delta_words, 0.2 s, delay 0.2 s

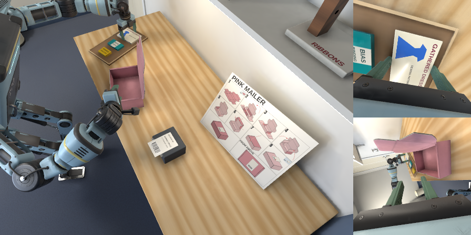R -244 696 568, -8 40 91, 9 91 -40, 44. L -315 908 1243, -1 100 0, 64 0 77, 97. Base. Camera 1694, 0 84 54, 100 0 0

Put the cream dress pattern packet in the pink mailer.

R right 0 L left 1 up 40 near 3 tipaway 0 close 9 B500500500
